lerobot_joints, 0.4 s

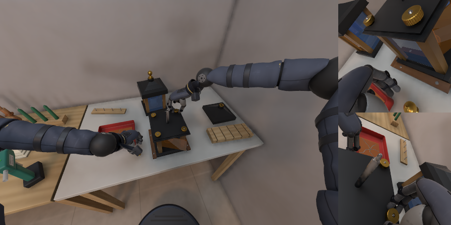R joints 111 28 -121 90 127 -36 -29, 562 -38 178, 0 0 -100, 32 95 0, 18, tips 15 30 124, 23 63 125, 6 63 125, -10 42 57, -22 41 52. L joints 97 55 -124 138 31 -62 88, 410 160 78, 0 0 -100, -97 26 0, 40, tips 15 -20 124, 24 -74 126, 6 -74 125, -10 -40 66, -22 -39 59. Torso joints 696. Base. Head 0 45. Camera 131 0 590, 71 0 -70, 0 -100 0
{"right_j1.pos": 110.7, "right_j2.pos": 28.3, "right_j3.pos": -120.9, "right_j4.pos": 90.3, "right_j5.pos": 127.2, "right_j6.pos": -36.1, "right_j7.pos": -29.4, "right_grip.pos": 19, "right_thumb_x.pos": 15.2, "right_thumb_y.pos": 30.3, "right_thumb_z.pos": 124.3, "right_index_x.pos": 23.4, "right_index_y.pos": 63.1, "right_index_z.pos": 125.4, "right_middle_x.pos": 5.7, "right_middle_y.pos": 63.5, "right_middle_z.pos": 124.9, "right_ring_x.pos": -9.9, "right_ring_y.pos": 41.8, "right_ring_z.pos": 57.3, "right_little_x.pos": -22.0, "right_little_y.pos": 41.4, "right_little_z.pos": 51.6, "left_j1.pos": 97.1, "left_j2.pos": 55.2, "left_j3.pos": -123.6, "left_j4.pos": 138.4, "left_j5.pos": 31.1, "left_j6.pos": -61.6, "left_j7.pos": 87.8, "left_grip.pos": 41, "left_thumb_x.pos": 14.9, "left_thumb_y.pos": -19.6, "left_thumb_z.pos": 124.4, "left_index_x.pos": 23.7, "left_index_y.pos": -74.1, "left_index_z.pos": 125.7, "left_middle_x.pos": 6.4, "left_middle_y.pos": -74.1, "left_middle_z.pos": 125.0, "left_ring_x.pos": -10.0, "left_ring_y.pos": -40.0, "left_ring_z.pos": 66.3, "left_little_x.pos": -21.7, "left_little_y.pos": -39.3, "left_little_z.pos": 59.4, "t1.pos": 696.1, "forward.pos": 0.0, "left.pos": 0.0, "turn_left.pos": 0.0, "pan.pos": 0.1, "tilt.pos": 44.8}

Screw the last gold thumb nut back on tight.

{"right_j1.pos": 128.6, "right_j2.pos": 15.5, "right_j3.pos": -145.2, "right_j4.pos": 99.9, "right_j5.pos": 118.7, "right_j6.pos": -13.6, "right_j7.pos": 15.0, "right_grip.pos": 4, "right_thumb_x.pos": 16.3, "right_thumb_y.pos": 36.6, "right_thumb_z.pos": 122.4, "right_index_x.pos": 23.4, "right_index_y.pos": 59.4, "right_index_z.pos": 124.4, "right_middle_x.pos": 6.1, "right_middle_y.pos": 60.8, "right_middle_z.pos": 123.8, "right_ring_x.pos": -9.9, "right_ring_y.pos": 42.8, "right_ring_z.pos": 55.8, "right_little_x.pos": -21.3, "right_little_y.pos": 41.2, "right_little_z.pos": 52.0, "left_j1.pos": 97.2, "left_j2.pos": 55.0, "left_j3.pos": -123.5, "left_j4.pos": 138.4, "left_j5.pos": 31.2, "left_j6.pos": -61.7, "left_j7.pos": 87.9, "left_grip.pos": 41, "left_thumb_x.pos": 14.6, "left_thumb_y.pos": -19.4, "left_thumb_z.pos": 124.4, "left_index_x.pos": 23.6, "left_index_y.pos": -74.2, "left_index_z.pos": 125.7, "left_middle_x.pos": 6.4, "left_middle_y.pos": -74.2, "left_middle_z.pos": 125.0, "left_ring_x.pos": -10.0, "left_ring_y.pos": -40.0, "left_ring_z.pos": 66.4, "left_little_x.pos": -21.5, "left_little_y.pos": -39.4, "left_little_z.pos": 59.4, "t1.pos": 696.0, "forward.pos": 0.0, "left.pos": 0.0, "turn_left.pos": 0.0, "pan.pos": 0.1, "tilt.pos": 44.9}
